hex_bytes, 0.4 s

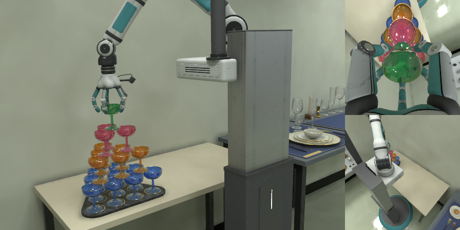R -271 259 1448, 0 100 0, -74 0 -67, 89, tips 0 -53 146, 50 -16 146, 30 42 146, -31 42 146, -49 -16 146. Base. Camera 1398, -1 20 98, 100 3 0

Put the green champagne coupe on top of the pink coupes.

8127D86818008008005BC8007AA8008627DD80083E8527FF7CE8497FF7A37E3800800800800
